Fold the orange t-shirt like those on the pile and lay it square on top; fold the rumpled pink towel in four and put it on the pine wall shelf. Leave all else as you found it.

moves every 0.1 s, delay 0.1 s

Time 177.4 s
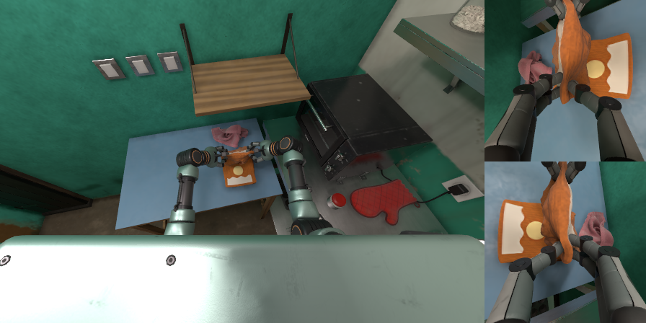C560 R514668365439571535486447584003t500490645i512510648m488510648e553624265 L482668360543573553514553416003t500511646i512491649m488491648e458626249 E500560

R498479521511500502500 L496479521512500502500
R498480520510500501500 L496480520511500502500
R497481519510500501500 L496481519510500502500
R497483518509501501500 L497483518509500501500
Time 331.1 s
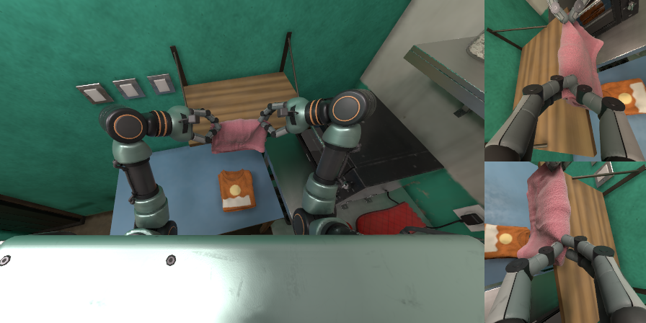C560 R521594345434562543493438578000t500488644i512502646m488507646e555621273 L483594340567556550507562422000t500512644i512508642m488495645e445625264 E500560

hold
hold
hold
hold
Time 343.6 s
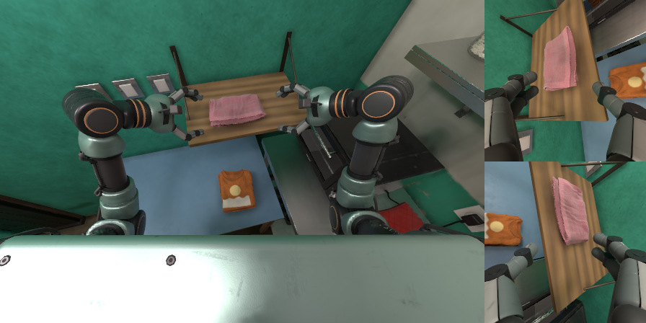C560 R534586347439561550495433574079t500452645i512547647m488547647e581618277 L471586342557558558507567426079t500548645i512453646m488453647e423619269 E500560

hold
hold
hold
hold
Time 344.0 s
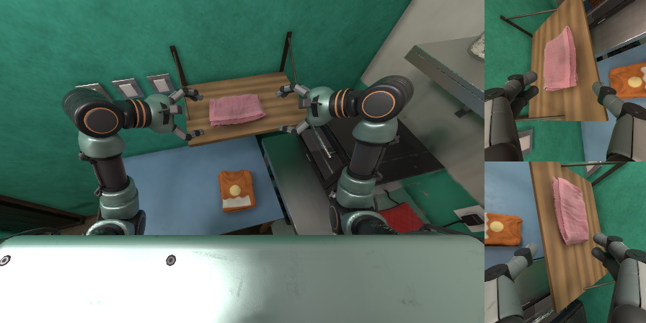C560 R534586347439561550495433574079t500452645i512547647m488547647e581618277 L471586342557558558507567426079t500548645i512453646m488453647e423619269 E500560

done
